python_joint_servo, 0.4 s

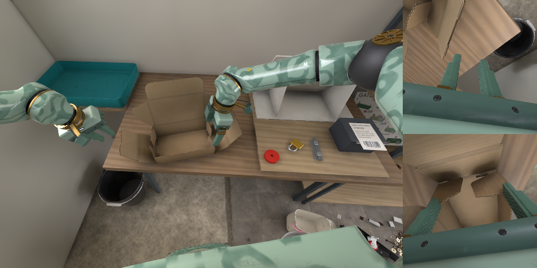R joints 97 26 -118 85 -97 60 -53, 513 -107 77, 0 21 -98, -100 -4 -1, 101. L joints 105 51 -124 100 -105 50 -127, 522 256 110, 22 -22 -95, -27 92 -27, 29. Torso joints 318. Base. Head -9 54. Camera 144 -11 584, 58 -9 -81, -15 -99 0
right.servo_j([1.690, 0.447, -2.067, 1.489, -1.688, 1.046, -0.926])
right.gripper.move(0.101)
left.servo_j([1.831, 0.884, -2.169, 1.740, -1.829, 0.870, -2.219])
left.gripper.move(0.029)
torso.move(0.318)
base.move(0.000, 0.000, 0.000)
head.move(-0.151, 0.950)

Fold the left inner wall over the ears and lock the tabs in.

right.servo_j([1.675, 0.437, -2.071, 1.470, -1.684, 1.046, -0.935])
left.servo_j([1.651, 0.825, -2.139, 1.648, -1.866, 0.696, -2.148])
